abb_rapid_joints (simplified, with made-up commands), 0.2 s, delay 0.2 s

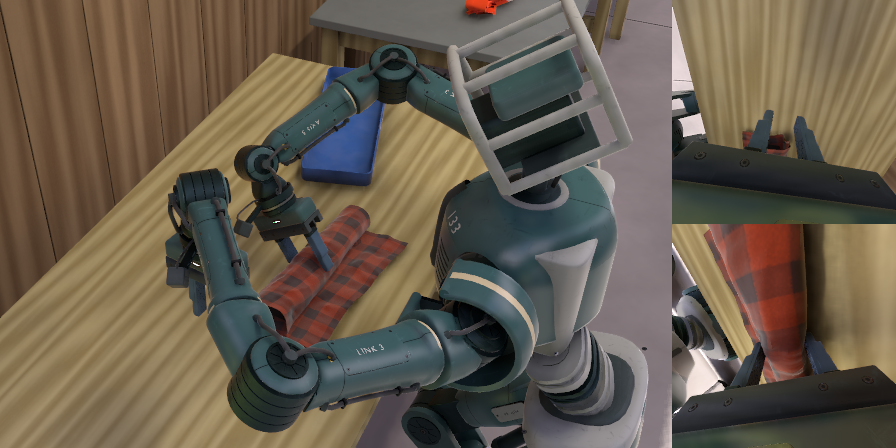R joints 103 13 -112 82 -44 87 -25, 382 -19 30, -54 6 -84, 84 -10 -54, 54. L joints 124 59 -104 108 111 -100 -49, 408 276 164, 0 1 -100, 99 -14 0, 30. Torso joints 247. Base. Camera -130 1099 1093, 30 -72 -62, -92 -40 2
T_ROB_R: MoveAbsJ [103.0,13.5,-111.6,82.1,-43.8,86.5,-24.6], v10, fine, tool0;
T_ROB_R: g_MoveTo 53.5;
T_ROB_L: MoveAbsJ [124.2,58.7,-104.3,108.1,110.7,-99.5,-49.3], v10, fine, tool0;
T_ROB_L: g_MoveTo 30.4;
Set_torso [247.2];
Set_base [0.0,0.0,0.0];

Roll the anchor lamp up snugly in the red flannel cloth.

T_ROB_R: MoveAbsJ [103.7,14.6,-111.6,85.3,-45.0,84.3,-23.0], v80, fine, tool0;
T_ROB_R: g_MoveTo 38.6;
T_ROB_L: MoveAbsJ [124.2,58.7,-104.3,108.1,110.8,-99.5,-49.3], v10, fine, tool0;
Set_base [-0.1,0.0,0.0];
